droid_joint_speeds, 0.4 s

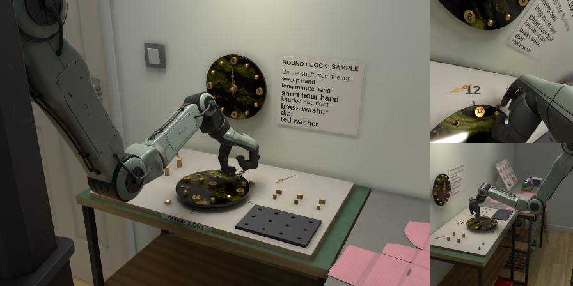R joints 17 19 87 -23 -76 38, 652 -241 914, 0 0 -100, 56 -83 1, 9, tips 22 36 129, 24 76 131, 8 52 89, -13 48 79. Torso joints 741. Base. Camera -572 -467 1517, 90 22 -38, 23 -97 -2

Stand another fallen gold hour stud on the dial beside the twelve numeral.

[-0.11, -0.04, 0.09, -0.18, -0.13, 0.42, 0.91, 0.001, -0.002, 0.000, 0.000, 0.003, 0.000, 0.000, 0.000, 0.000, 0.000, 0.000, 0.000, 0.000, 0.000, 0.000, 0.000]
